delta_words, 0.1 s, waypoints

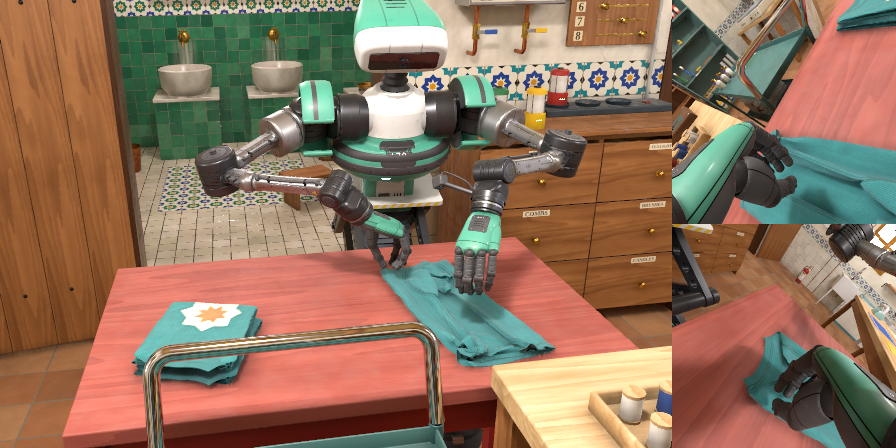R 105 602 1316, 8 100 2, 96 -8 28, 7, tips 15 36 124, 21 58 125, 4 58 125, -13 58 122, -27 60 110. L 239 560 1118, 0 100 -3, 43 3 90, 11, tips 15 -34 124, 21 -60 125, 4 -61 125, -12 -61 122, -28 -63 110. Base. Camera 644, -1 36 93, 100 1 0

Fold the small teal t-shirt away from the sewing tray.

R right 3 up 1 near 6 tipaway 0 close 1t500500500i500500500m500499500r500500500l500501500 L right 5 away 32 tipaway 1 cw 7 open 1t500501500i500499500m500500500r500500500l501501500 B500500500
